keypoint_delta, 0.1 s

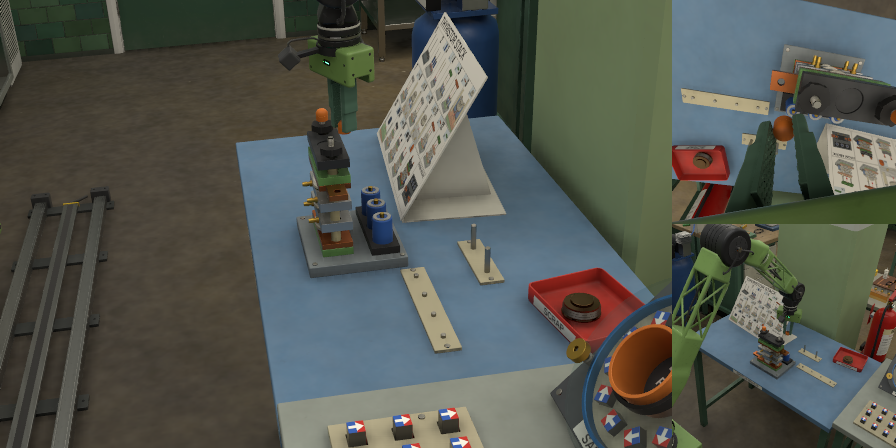R -14 544 1352, 0 100 0, -54 0 84, 19. Base. Camera 793, -2 46 89, 100 5 0

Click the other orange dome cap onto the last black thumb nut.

R483484523489500516510500485
